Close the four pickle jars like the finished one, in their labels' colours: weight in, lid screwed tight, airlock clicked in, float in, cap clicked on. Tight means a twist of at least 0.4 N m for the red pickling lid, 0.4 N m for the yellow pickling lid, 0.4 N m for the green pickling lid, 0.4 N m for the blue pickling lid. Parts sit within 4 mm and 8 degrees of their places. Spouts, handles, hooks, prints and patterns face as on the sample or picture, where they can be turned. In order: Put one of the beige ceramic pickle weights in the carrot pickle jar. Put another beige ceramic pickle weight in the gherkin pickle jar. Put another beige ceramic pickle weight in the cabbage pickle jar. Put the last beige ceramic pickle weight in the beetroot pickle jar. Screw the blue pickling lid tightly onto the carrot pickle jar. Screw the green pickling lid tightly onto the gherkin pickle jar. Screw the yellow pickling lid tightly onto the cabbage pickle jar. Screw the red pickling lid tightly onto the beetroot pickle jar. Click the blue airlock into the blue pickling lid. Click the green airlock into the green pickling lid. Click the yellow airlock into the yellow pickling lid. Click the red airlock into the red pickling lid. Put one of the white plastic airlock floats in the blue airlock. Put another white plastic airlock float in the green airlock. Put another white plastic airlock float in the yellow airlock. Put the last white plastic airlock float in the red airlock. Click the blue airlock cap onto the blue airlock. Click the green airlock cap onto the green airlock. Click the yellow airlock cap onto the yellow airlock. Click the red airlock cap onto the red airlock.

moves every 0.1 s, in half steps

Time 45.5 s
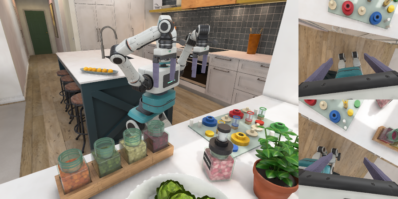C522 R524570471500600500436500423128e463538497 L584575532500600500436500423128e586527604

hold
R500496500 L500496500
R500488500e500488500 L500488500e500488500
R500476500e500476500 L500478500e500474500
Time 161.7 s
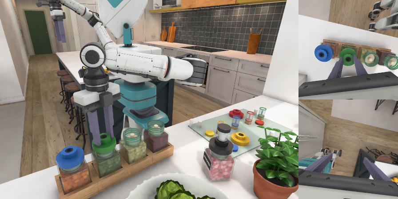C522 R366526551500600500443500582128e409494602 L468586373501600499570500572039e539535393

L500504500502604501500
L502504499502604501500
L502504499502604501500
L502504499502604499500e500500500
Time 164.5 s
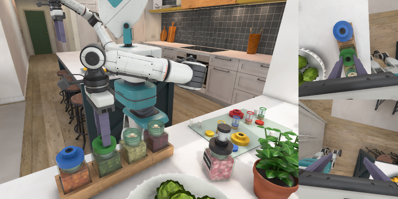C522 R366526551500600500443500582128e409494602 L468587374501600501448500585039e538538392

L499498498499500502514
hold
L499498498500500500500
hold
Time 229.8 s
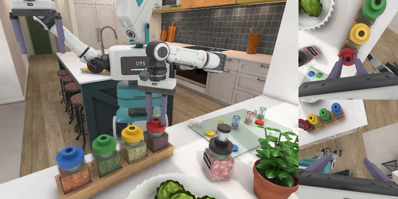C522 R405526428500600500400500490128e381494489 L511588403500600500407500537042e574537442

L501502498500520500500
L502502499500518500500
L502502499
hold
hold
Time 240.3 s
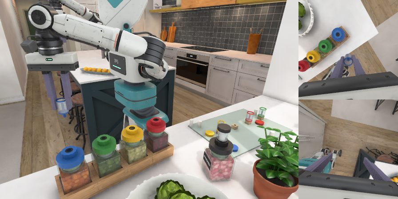C522 R367526551500600500443500582128e409494602 L434563385499600500400499493032e505520394

hold
hold
hold
L501500502499500498500
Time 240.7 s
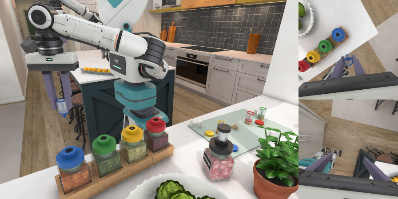C522 R367526551500600500443500582128e409494602 L434563385499600500400499493032e505520394

hold
L500500500
hold
hold
L501500496
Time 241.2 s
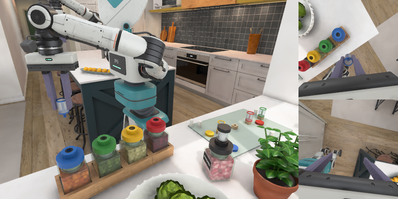C522 R367526551500600500443500582128e409494602 L434563385500600500400500493032e505520395

L508500475
L516500450
L523500430
L528500416
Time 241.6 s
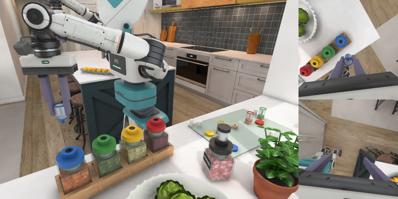C522 R367526551500600500443500582128e409494602 L438563373500600500400500493032e506521394

L530502409
L528502410
L527500414
L525498421
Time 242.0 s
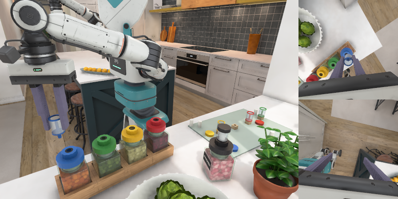C522 R367526551500600500443500582128e409494602 L444563356500600501400500493032e502523394

L520500435
L513500453
L506500476
hold
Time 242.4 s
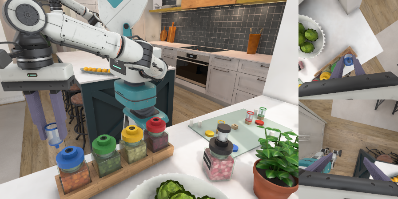C522 R367526551500600500443500582128e409494602 L447563345500600500400500493032e496523395

L500498500
hold
hold
hold
L498510523
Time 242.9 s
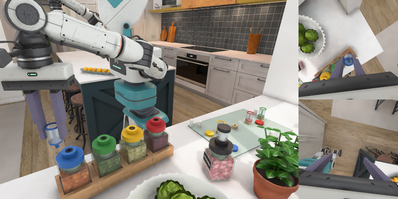C522 R367526551500600500443500582128e409494602 L447563345500600500400500493032e496523395

L496524549
L499536558e562512486
L499542558
L498542538
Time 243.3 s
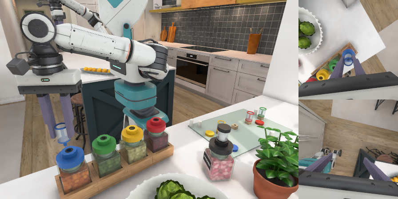C522 R367526551500600500443500582128e409494602 L446570357500600499400500493032e509525392

L500538515
L501530502
L500520500
L500510500
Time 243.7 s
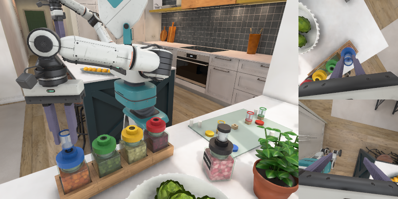C522 R367526551500600500443500582128e409494602 L446577358500600500400500493032e512528391

hold
hold
L500506500
L500514500
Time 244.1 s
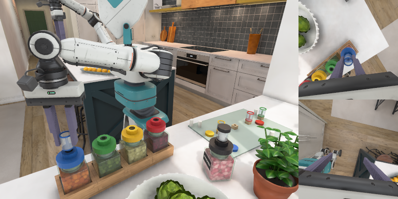C522 R367526551500600500443500582128e409494602 L446579358500600500400500493032e512529391

L500516500
L500516500
L500516500
L500518500
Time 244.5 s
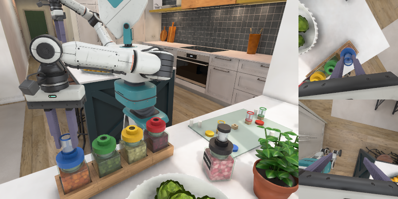C522 R367526551500600500443500582128e409494602 L446580359500600499400500493032e512530390

L500526500
L499532498
L501532498
hold
hold
